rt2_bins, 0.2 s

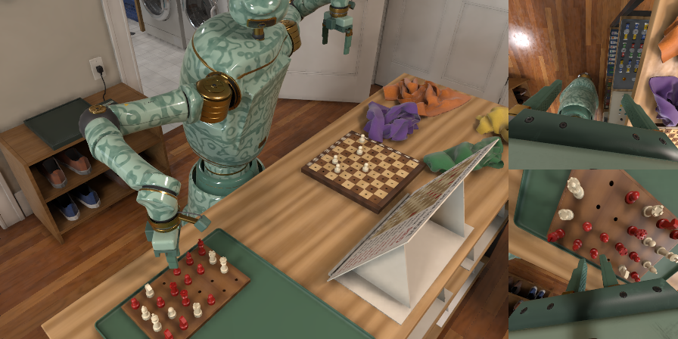R 263 -633 850, -1 0 -100, 51 -86 0, 24. L 263 428 946, 1 0 -100, 89 -46 1, 110. Base. Camera 742 -1084 1630, -38 67 -64, 88 47 -3

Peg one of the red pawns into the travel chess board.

0 128 127 114 128 128 128 199 128 128 128 128 128 128 0 128 128 128
